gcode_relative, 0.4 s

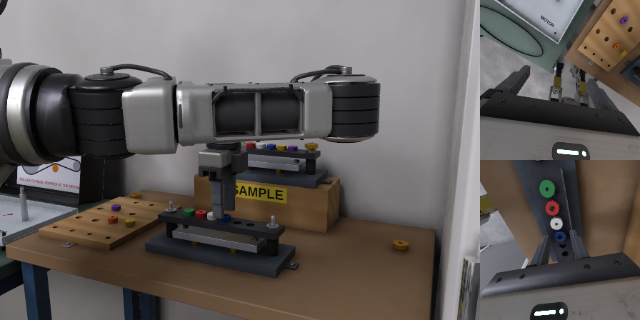R 331 -324 80, 1 0 -100, 94 -34 1, 38. L 367 168 244, 0 0 -100, 0 -100 0, 110. Base. Camera -471 -427 347, 97 9 -21, 9 -100 0

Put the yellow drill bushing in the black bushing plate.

T1 G91 G1 X35.4 Y85.8 Z18.5
